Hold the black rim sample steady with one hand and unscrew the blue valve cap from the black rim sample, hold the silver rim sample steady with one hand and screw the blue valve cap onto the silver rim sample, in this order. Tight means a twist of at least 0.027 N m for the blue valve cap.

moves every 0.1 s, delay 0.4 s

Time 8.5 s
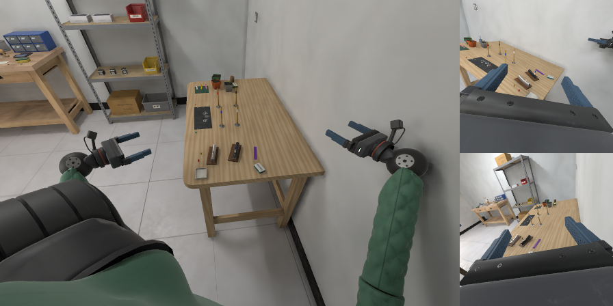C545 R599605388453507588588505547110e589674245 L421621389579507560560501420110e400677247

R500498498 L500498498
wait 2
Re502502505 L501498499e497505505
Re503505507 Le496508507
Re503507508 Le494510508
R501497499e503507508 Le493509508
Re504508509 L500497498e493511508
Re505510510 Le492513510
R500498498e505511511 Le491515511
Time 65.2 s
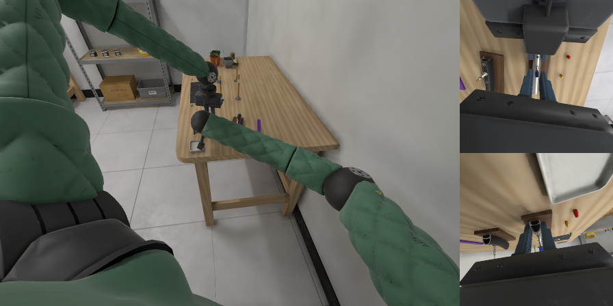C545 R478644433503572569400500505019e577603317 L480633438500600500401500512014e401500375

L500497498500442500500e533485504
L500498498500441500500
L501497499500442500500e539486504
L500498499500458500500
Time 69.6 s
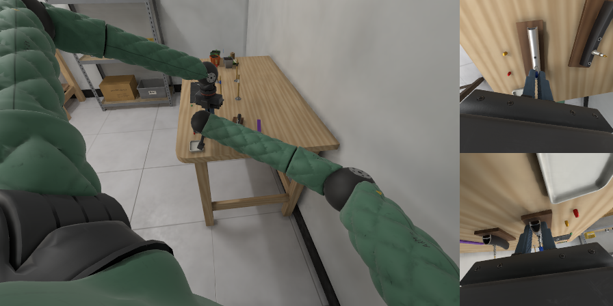C545 R478644433503572569400500505019e578603317 L480634438500600500590500456007e386521375

hold
L500498499500496500500
L501498499500477500500e516487506
L500498499500455499500
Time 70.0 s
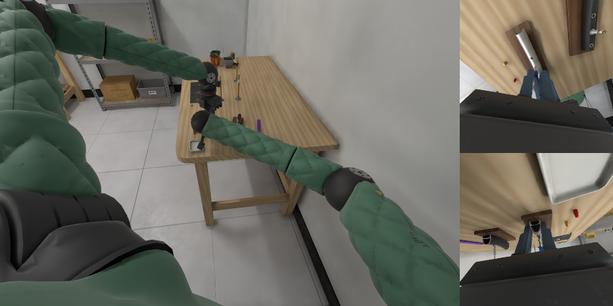C545 R478644433503572569400500505019e578603317 L480634438500600500577500437014e385522375

L500497499500444500500e516485505
L499498498500442500500
L500498498500441500500
L500498498500441500500
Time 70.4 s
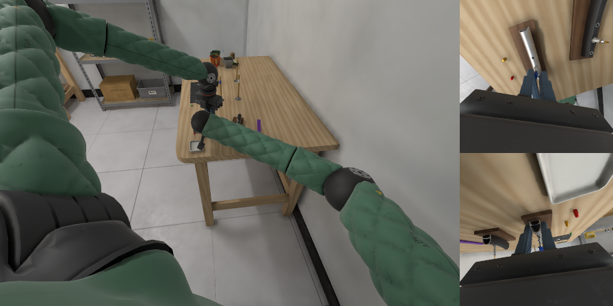C545 R478644433503572569400500505019e578603317 L480634439500600500593500464014e388518375

L500498499500442500500
L500498499500441500500
L501498499500441500500e519489506
L500497498500442500500
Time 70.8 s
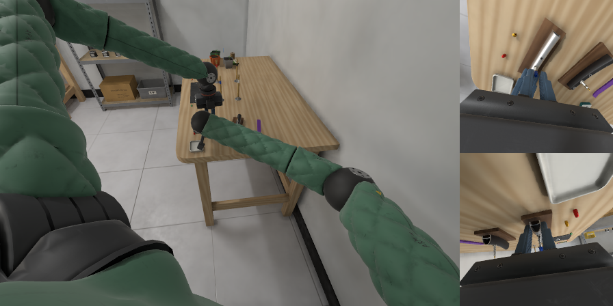C545 R478644433503572569400500505019e578603317 L480634438500600500590500544014e390513375

L500498498500442500500
L500498498500442500500e522488506
L501498499500444500500
L500497499500446500500e518494506
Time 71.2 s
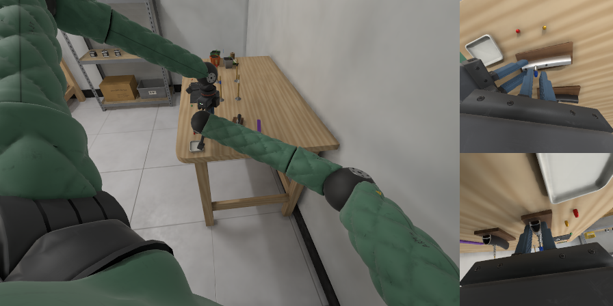C545 R478644433503572569400500505019e578603317 L480634439500600500537500593014e394509375

L499498498500446500500
L499498498500444500500
L501498498500442500500
L501498499500441500500
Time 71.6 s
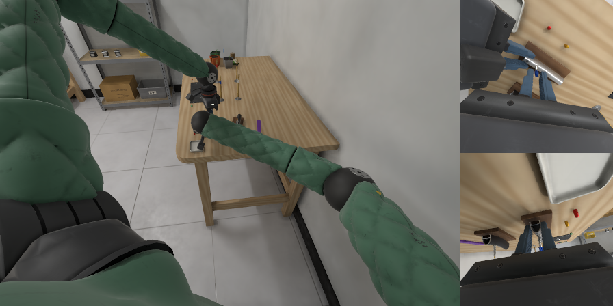C545 R478644433503572569400500505019e577603317 L480634439500600500450500587014e401500375

L501498499500441500500e530487505
L500498499500442500500e534485504
L500498498500442500500
L500497498500441500500e537487504
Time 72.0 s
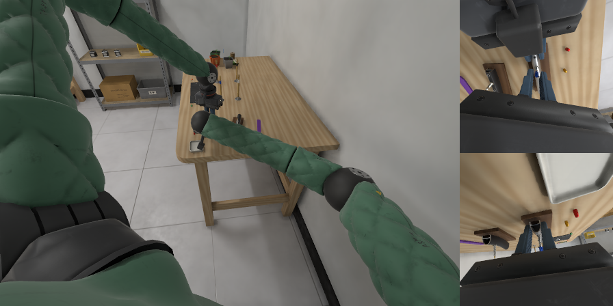C545 R478644433503572569400500505019e577603317 L480634438500600500403500523014e408494375

L501497499500442500500
L501498499501443500500e540489504
L500499498501444500500
L500498498500446500500e523501505
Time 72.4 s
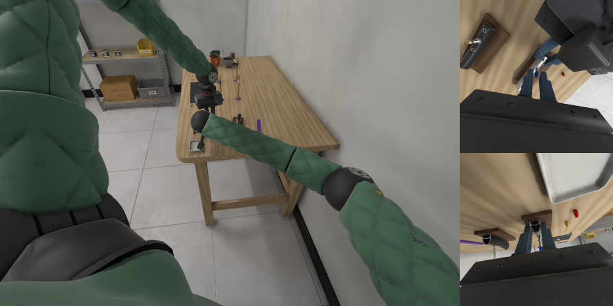C545 R478644433503572569400500505019e577603317 L480634438500600500412500452014e418486374

L500498499500459500500e507508506
L499498499500477500500
R500500499
hold
